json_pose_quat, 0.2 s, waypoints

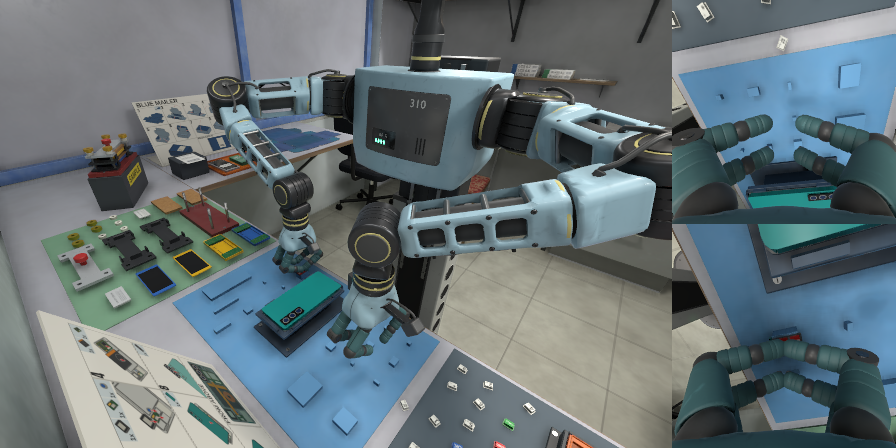R 337 -119 6, 0 1 -100, 98 -22 0, 0, tips 19 -5 108, 19 6 108, -19 6 108, -19 -6 108. L 435 167 67, -1 0 -100, 99 -17 -1, 19, tips 19 18 110, 19 -18 109, -19 -18 109, -19 18 109. Base. Camera 725 354 506, -64 -57 -52, -67 74 0
{"right": {"position": [0.337, -0.119, 0.006], "rotation": [0.003, -0.780, -0.625, 0.000], "gripper": 0.000, "thumb": [0.019, -0.005, 0.108], "index": [0.019, 0.006, 0.108], "middle": [-0.019, 0.006, 0.108], "ring": [-0.019, -0.006, 0.108]}, "left": {"position": [0.435, 0.167, 0.067], "rotation": [0.003, -0.765, -0.644, 0.004], "gripper": 0.019, "thumb": [0.019, 0.018, 0.110], "index": [0.019, -0.018, 0.109], "middle": [-0.019, -0.018, 0.109], "ring": [-0.019, 0.018, 0.109]}, "base": [0.000, 0.000, 0.000]}

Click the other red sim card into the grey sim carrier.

{"right": {"position": [0.338, -0.119, -0.005], "rotation": [0.003, -0.781, -0.625, 0.001], "thumb": [0.019, -0.001, 0.105], "index": [0.019, 0.000, 0.105], "middle": [-0.019, 0.000, 0.105], "ring": [-0.019, -0.001, 0.105]}, "left": {"thumb": [0.019, 0.018, 0.109]}}
